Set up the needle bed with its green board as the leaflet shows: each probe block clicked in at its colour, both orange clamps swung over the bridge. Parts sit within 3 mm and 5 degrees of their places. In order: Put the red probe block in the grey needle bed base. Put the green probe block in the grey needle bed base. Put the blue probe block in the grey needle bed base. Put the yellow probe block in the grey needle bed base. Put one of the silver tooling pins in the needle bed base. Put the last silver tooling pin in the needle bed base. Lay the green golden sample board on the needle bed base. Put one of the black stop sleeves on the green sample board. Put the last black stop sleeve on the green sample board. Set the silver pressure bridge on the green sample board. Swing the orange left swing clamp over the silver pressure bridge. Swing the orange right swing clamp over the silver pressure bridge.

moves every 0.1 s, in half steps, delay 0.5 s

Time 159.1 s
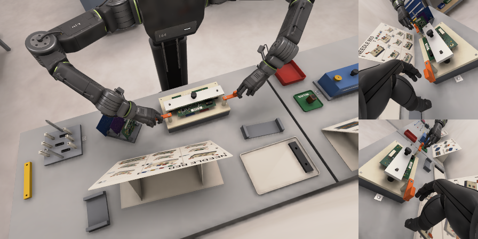C563 R459667334500600500600500504049t513508605i520570605m506571605r491534555l482533550e379606375 L559665365500600501584500554050t512492605i520429605m506429605r492466555l482467550e606605443

hold
hold
L497498502
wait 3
R498500508498498501500 L498500508497500499500
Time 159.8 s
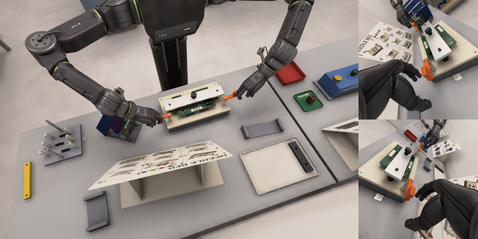C563 R459667334500600500600500503049t513508605i520570605m506571605r491534555l482533550e379606375 L559667365500600501584500554050t512492605i520429605m506429605r492466555l482467550e606605443

R496498514 L496500516
R492498523 L493500525
R491498528 L492500530
R489498532 L491500533
R491498536500498500500i501500500e486498515 L488498535e504494523
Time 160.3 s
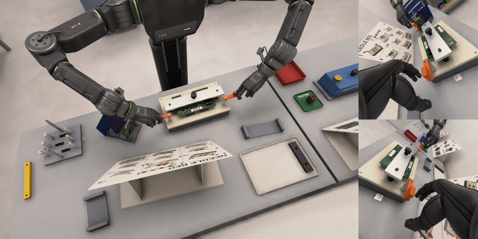C563 R459667334500600500600500503049t513508605i520570605m506571605r491534555l482533550e379606375 L558667365500600501584500554050t512492605i520429605m506429605r492466555l482467550e606605443

R494498538e487496514 L482498533500502500500
R499500538 L480500533
R503500537 L475500528i500501500
R507500535 L473500525
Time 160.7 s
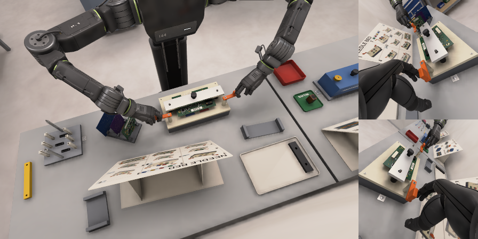C563 R458667337500600500600500504049t513508605i519571605m506571605r491534555l482533550e377607377 L558667368500600499584500554050t512492605i520429605m506429605r492466555l482467550e607606446

R510500533 L471500522
R514500531 L471500517i501500500
R516500528 L473500513
R518498522 L476498510i501499500
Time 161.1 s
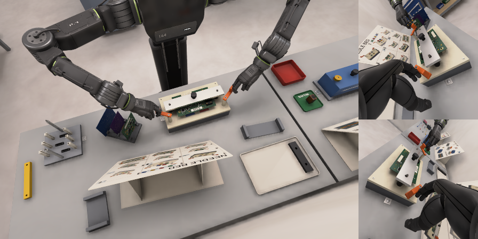C563 R457667343500600499600500505050t513508605i520571605m506571605r491534555l482533550e374607380 L555667374500600499584500554050t512492605i520429605m506429605r492466555l482467550e607605450

R516498516 L478498506
R513498514i501501501 L481500504i501498500
R508500509i500501500 L488500503
Li500499500
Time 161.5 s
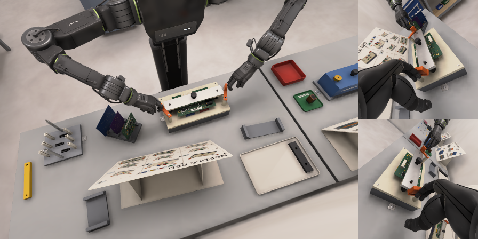C563 R459667349500600500600500505050t513508605i520570605m506571605r491534555l482533550e373607381 L550667378500600499584500554050t512492605i519431605m506429605r492466555l482467550e607605450

hold
Rm501504501 Li500497500m501496501
Ri500503500m501505501 Li500496500
R499496505 L499498505m501495501
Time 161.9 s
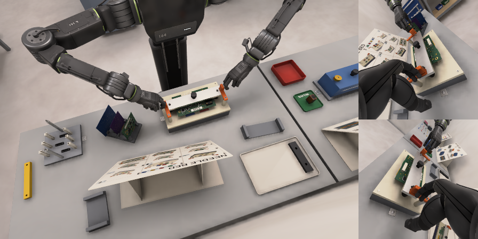C563 R462667352500600500600500505049t513508605i520570605m505570605r491534555l482533550e374606380 L546667378500600499584500554049t512492605i520430605m505430605r492466555l482467550e607604449

R490478503i500504500m501506501 L506482510i501495500
R480452502 L513460518m502495500
R472416504i500501500m501502500 L515430530i500499500
R472392512i500499500m500498499 L515410542i500502500m500501500
R476386514e483480526 L522404554m499502500
R480396517e489480520 L527408563
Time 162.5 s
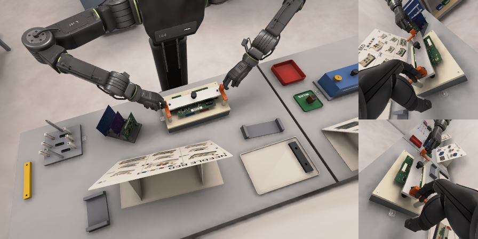C563 R462666352500600500600500505048t513508605i520569605m505568605r491534555l482533550e374606380 L546667379500600499584500554049t512492605i519431605m504431605r492466555l482467550e607604449

R485418514e492484514 L529420562
R488442512e496488509 L528432556
R492468507 L521450544
L515464533
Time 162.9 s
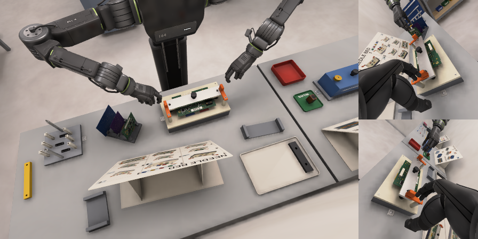C563 R458654353500600499600500505051t513508605i520572605m506573606r491534555l482533550e370605385 L548657383500600499584500554052t512492605i520428605m506427606r492466555l482467550e608604456

R498496501 L508480518
hold
hold
L499498503
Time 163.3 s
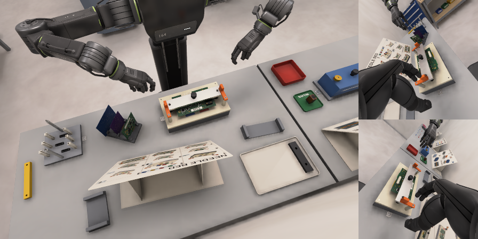C563 R455638355500600499600500505050t513508605i520571605m506571605r491534555l482533550e368603388 L553642393500600499584501554051t512492605i520429605m505429606r492466555l482467550e608606469

hold
hold
hold
hold
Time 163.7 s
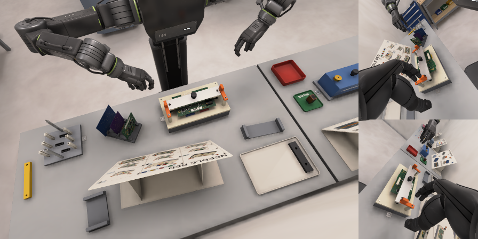C563 R455637355500600500600500505050t513508605i520571605m506571605r491534555l482533550e368602388 L555637397500600499585500553051t512492605i520429605m505429606r492466555l482467550e608607473

R498500501
hold
hold
hold
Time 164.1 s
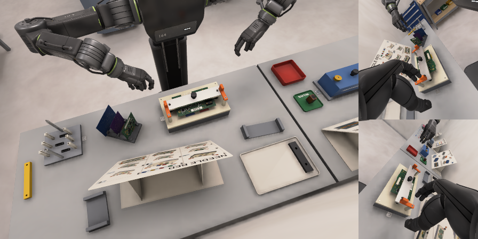C563 R455637355500600500600500505050t513508605i520571605m506571605r491534555l482533550e368602388 L555637398500600499585500553051t512492605i520429605m505429606r492466555l482467550e608607473

hold
hold
hold
hold
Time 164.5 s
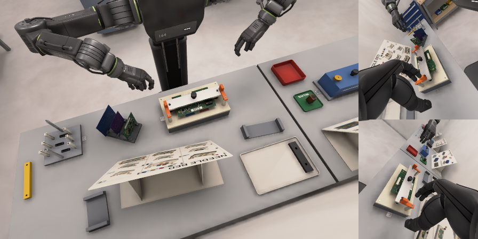C563 R455637355500600500600500505050t513508605i520571605m506571605r491534555l482533550e368602388 L555637398500600499585500553051t512492605i520429605m505429606r492466555l482467550e608607473

done
